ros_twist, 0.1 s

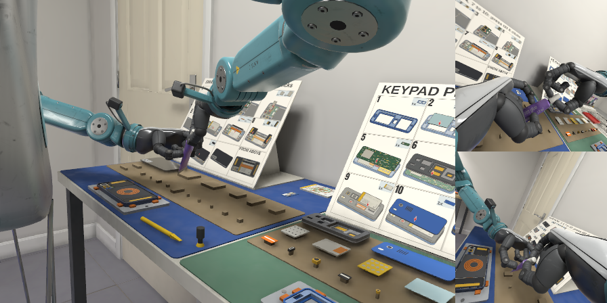R 428 22 135, -6 50 -86, 52 75 40, 2, tips 21 33 107, 19 55 107, 6 45 63. L 431 35 101, 0 -96 -28, -100 2 -6, 8, tips 16 -30 108, 25 -60 107, 7 -45 63. Base. Camera 33 -585 252, 62 77 -19, 78 -62 4

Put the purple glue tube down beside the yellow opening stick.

right_twist: {linear: {x: 0.016, y: -0.022, z: -0.001}, angular: {x: -0.03, y: -0.18, z: 0.20}}
right_gripper: {position: 0.000}
right_thumb: {thumb_x: 0.000, thumb_y: 0.000, thumb_z: 0.000}
right_index: {index_x: 0.000, index_y: 0.000, index_z: 0.000}
right_middle: {middle_x: 0.000, middle_y: 0.000, middle_z: 0.000}
left_twist: {linear: {x: 0.000, y: 0.000, z: 0.000}, angular: {x: 0.00, y: 0.00, z: 0.00}}
left_gripper: {position: 0.000}
left_thumb: {thumb_x: 0.000, thumb_y: 0.000, thumb_z: 0.000}
left_index: {index_x: 0.000, index_y: 0.000, index_z: 0.000}
left_middle: {middle_x: 0.000, middle_y: 0.000, middle_z: 0.000}
cmd_vel: {linear: {x: 0.000, y: 0.000}, angular: {z: 0.00}}
